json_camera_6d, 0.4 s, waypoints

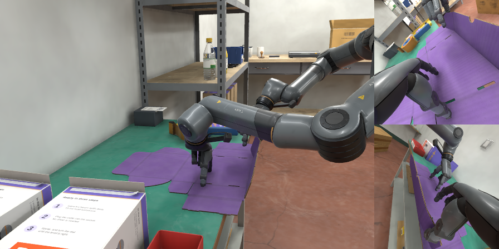R 222 60 1182, -16 98 12, -76 -4 -65, 47, tips 17 3 122, 27 89 124, 6 44 75, -13 40 67. L 53 152 1030, 2 96 27, -13 27 -95, 59, tips 17 4 124, 28 -98 125, 6 -45 65, -13 -42 58. Base. Camera 1199, -3 -96 -27
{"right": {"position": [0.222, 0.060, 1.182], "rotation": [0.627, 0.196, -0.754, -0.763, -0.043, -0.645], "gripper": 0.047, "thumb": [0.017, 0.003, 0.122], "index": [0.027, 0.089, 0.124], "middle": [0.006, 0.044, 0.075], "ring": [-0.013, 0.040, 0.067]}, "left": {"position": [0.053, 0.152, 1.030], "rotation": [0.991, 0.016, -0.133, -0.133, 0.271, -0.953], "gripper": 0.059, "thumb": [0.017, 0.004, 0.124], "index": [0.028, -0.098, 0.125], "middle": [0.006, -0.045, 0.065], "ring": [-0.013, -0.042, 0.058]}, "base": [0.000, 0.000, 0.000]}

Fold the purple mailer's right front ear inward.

{"right": {"position": [0.189, 0.056, 1.143], "rotation": [0.786, 0.144, -0.601, -0.614, 0.077, -0.785], "gripper": 0.046, "thumb": [0.017, 0.004, 0.123], "index": [0.027, 0.089, 0.124], "middle": [0.006, 0.045, 0.075], "ring": [-0.013, 0.040, 0.067]}, "left": {"position": [0.055, 0.164, 1.031], "rotation": [0.991, 0.009, -0.130, -0.128, 0.252, -0.959], "gripper": 0.044, "thumb": [0.017, 0.000, 0.126], "index": [0.028, -0.093, 0.126], "middle": [0.006, -0.044, 0.068], "ring": [-0.013, -0.042, 0.060]}, "base": [0.000, 0.000, 0.000]}
